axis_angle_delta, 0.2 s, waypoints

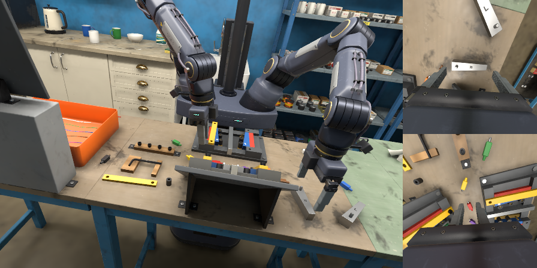R 468 -65 93, 2 14 -99, -99 15 0, 28. L 601 244 70, 0 0 -100, 99 12 0, 110. Base. Camera 1085 -26 487, -85 -6 -52, -14 99 10

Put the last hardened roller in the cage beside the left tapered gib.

right position: 4.5 -4.8 0.0; rotation: 0.94 -0.16 -0.30 3.3
left position: 0.0 0.0 0.0
base: 0.0 0.0 0.0
